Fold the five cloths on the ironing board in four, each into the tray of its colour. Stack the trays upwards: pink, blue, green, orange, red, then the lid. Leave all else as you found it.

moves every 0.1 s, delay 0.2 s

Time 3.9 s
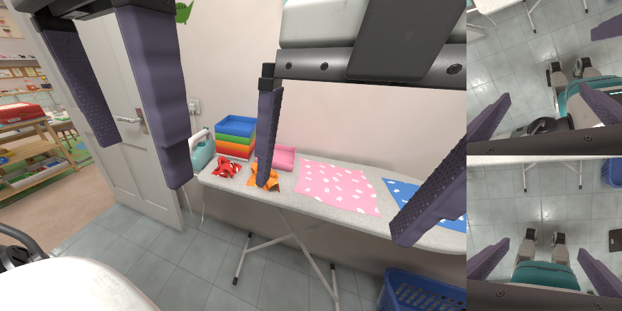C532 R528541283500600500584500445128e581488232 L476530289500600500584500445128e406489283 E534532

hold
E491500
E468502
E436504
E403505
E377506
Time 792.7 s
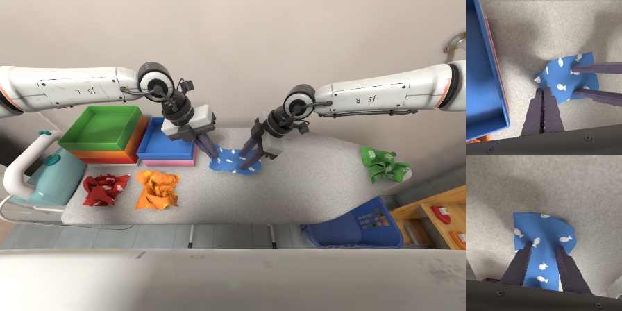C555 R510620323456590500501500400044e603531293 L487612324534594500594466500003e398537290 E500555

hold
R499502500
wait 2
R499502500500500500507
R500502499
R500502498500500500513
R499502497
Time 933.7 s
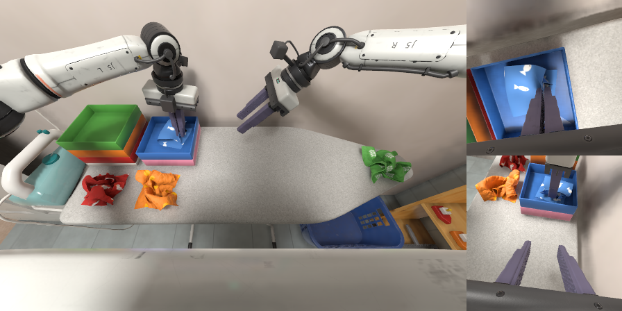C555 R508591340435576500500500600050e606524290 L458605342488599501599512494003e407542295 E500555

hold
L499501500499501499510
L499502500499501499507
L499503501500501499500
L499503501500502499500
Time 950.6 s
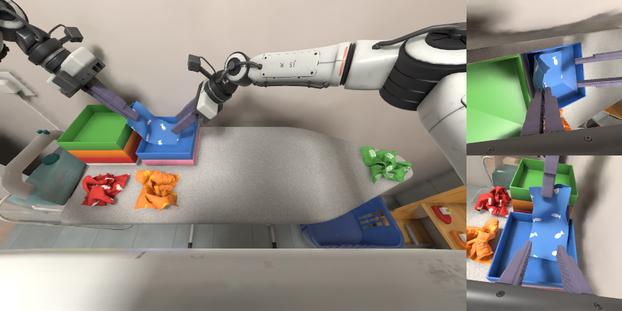C555 R453596343424565502503500600047e568533304 L428587340548588498588452497004e379543270 E500555

R480506503 L501500501
R481506503501502500500 L501501501500500501500
R481507502 L500501501500501501500
R482508503 L500501501500501501500
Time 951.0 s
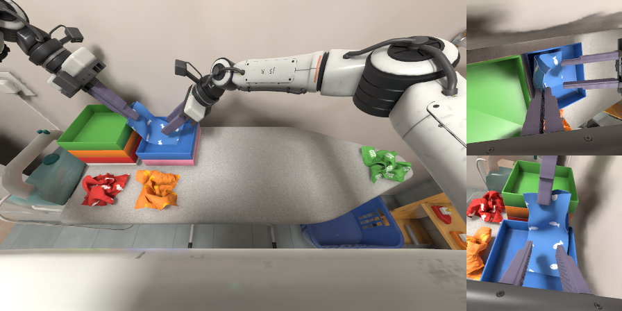C555 R444599344424565504505500600044e559536304 L428588341547588498588453497004e379543270 E500555

R483509503
R485509503500501501500 L501501502500501501500
R487509502 L501501502
R489510502500501500500 L501502503500500501500
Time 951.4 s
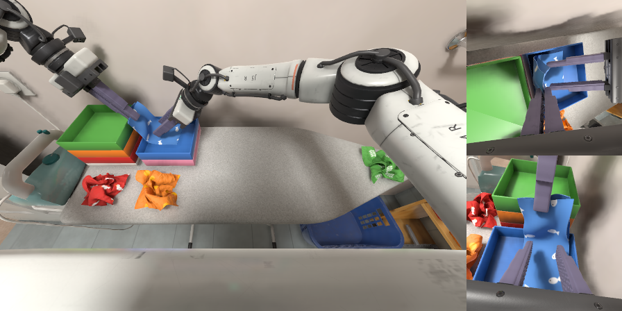C555 R437603345424564504506500600044e551540303 L429588341546589497589454496004e380543271 E500555

R491510501 L501503504500500502500
R495507500
hold
hold
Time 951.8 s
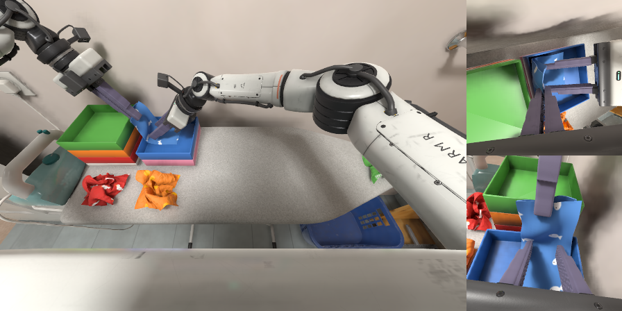C555 R434606345424564505506500600044e546544302 L429589342544590497590456496004e381543273 E500555

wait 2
R499501500
hold
R499502500
hold
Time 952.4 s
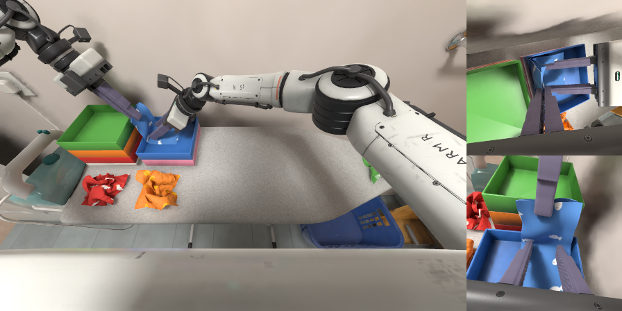C555 R434606345424564505506500600044e546544302 L429589342544590497590456496004e381543273 E500555

hold
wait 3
R501500499 L502500500501500502500
R502499497500499500500 L503499499501499504500
R504499496500498500500 L505498499501499506500
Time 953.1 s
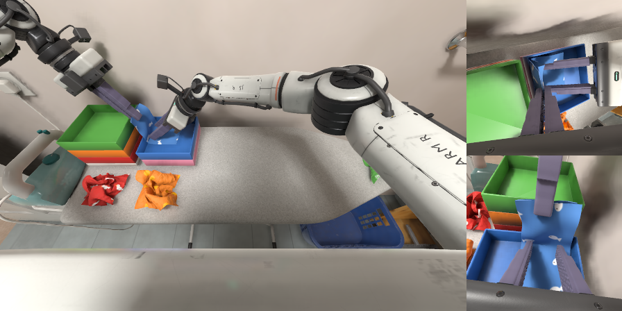C555 R434606345424564505506500600044e546544302 L429589342543590498590457495004e381543273 E500555

R504499496 L505498498501499507500
R505500497500499500500 L506498498500499507500
R505500496500498500500 L506498498500499507500
R504500496 L507499498500499507500
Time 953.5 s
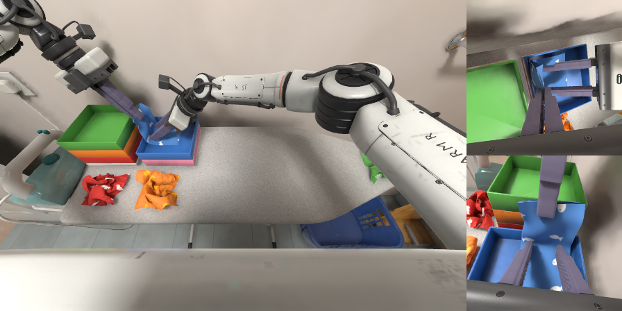C555 R435606344424564504504500600044e549543303 L431588342535594499594465496004e382541274 E500555

R504500496499499500500 L506500498500499508500
R504500497500499500500 L506499498500499508500
R504499496500498500500 L506498497500499508500
R504500496 L505499497500499507500
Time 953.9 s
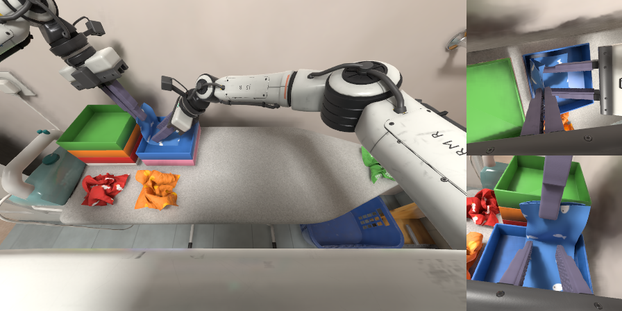C555 R438606342423564502502500600044e551543303 L434588341523597500597477498004e384539277 E500555

R503500497500499500500 L505499498500499507500
R503500498500499500500 L505499499500499507500
R503500498500499500500 L505500499500499506500
hold
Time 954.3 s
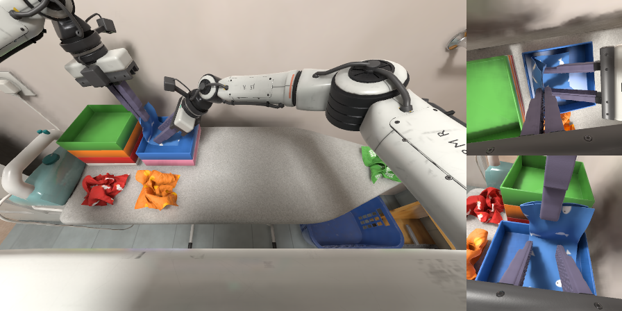C555 R439606341423564500500500600044e553543304 L436587340512599500599488500004e387537280 E500555

R500500499
hold
L500499500
hold
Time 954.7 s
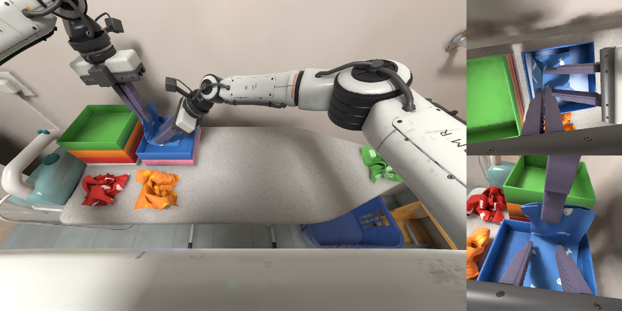C555 R440606340424564500500500600044e554542304 L437587340509600500600491500004e388537281 E500555

hold
R498499502500501500500
R495498505500502500500
R494499506
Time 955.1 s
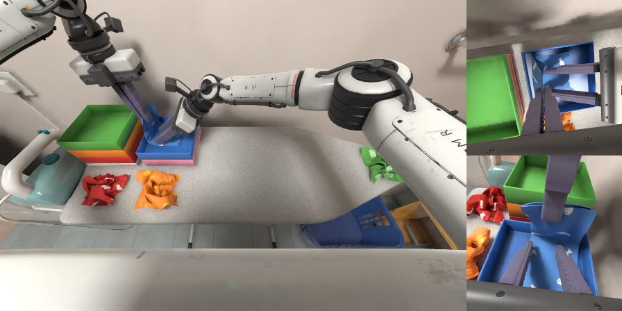C555 R440606340424564500500500600044e553542304 L437587340509600500600491500004e387537281 E500555

R494500506500501500500
R493500506
R493500505500501500500
R494502504
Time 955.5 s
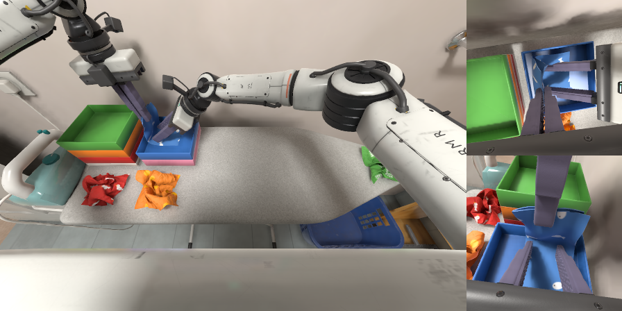C555 R437606343424564501502500600044e549543303 L437587340509600500600491500004e387537281 E500555

R495504502
hold
hold
hold
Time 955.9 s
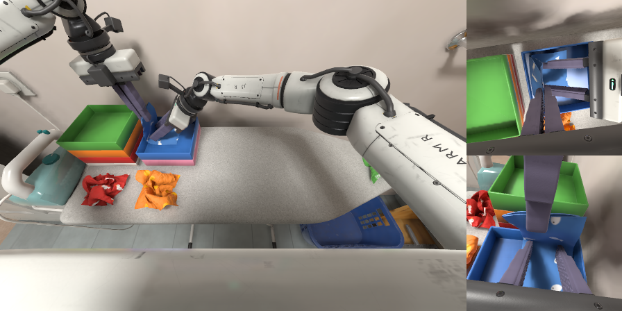C555 R435606344423564502503500600044e547544302 L437587340509600500600491500004e387537281 E500555

hold
R500502500 L500500500
R499502500
R499503500
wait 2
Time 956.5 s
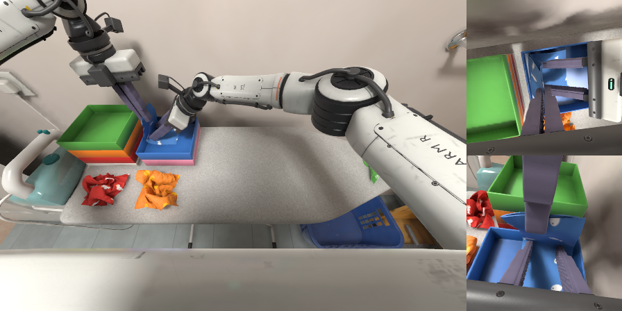C555 R434606345423564502503499600044e546545302 L437587340509600500600491500004e387537281 E500555

R499503500
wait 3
R501503498
R503504497
R503504496
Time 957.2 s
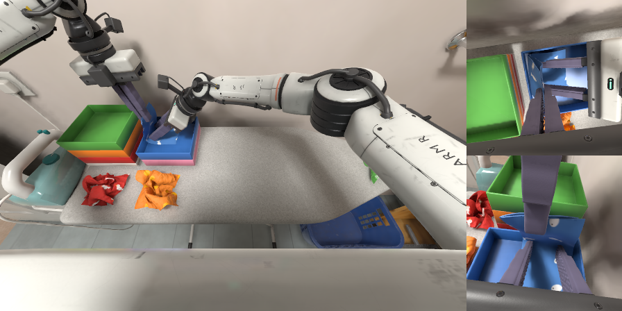C555 R434606344423564503503499600044e546545302 L437587340509600500600491500004e387537281 E500555

R503504495
R503504495
R504504495
R504505495
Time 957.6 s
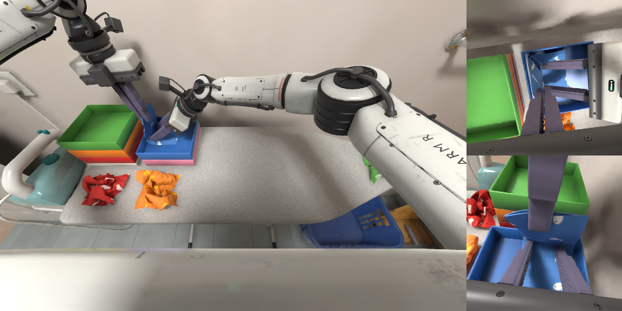C555 R435607343423564503503499600044e549544303 L437587340509600500600491500004e387537281 E500555

R504506494
hold
hold
hold
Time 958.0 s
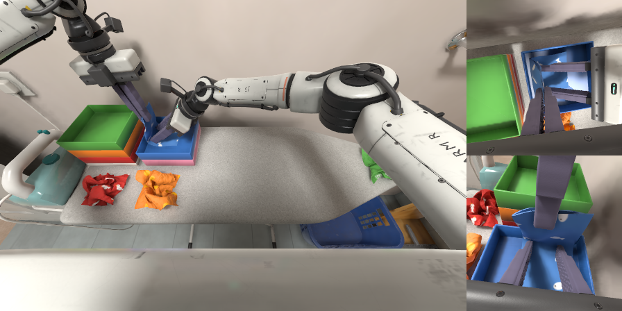C555 R436607342423563503503499600044e550543303 L437587340509600500600491500004e387537281 E500555

L501499501500500503500
L503497502500501505500
L505496503500502506500
L504497502500501506500
